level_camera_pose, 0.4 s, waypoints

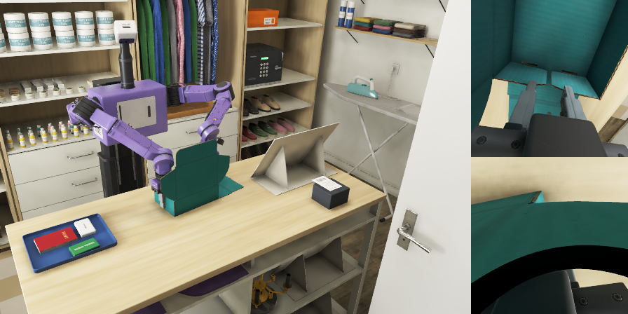R -260 897 1381, 0 100 0, -76 0 -65, 14. L -92 832 1532, 0 100 0, -68 0 73, 36. Base. Camera 923, 2 44 90, 100 -4 0
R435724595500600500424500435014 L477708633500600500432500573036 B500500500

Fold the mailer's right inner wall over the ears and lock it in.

R435725595500600501424500435011 L487706641499600500404499527000
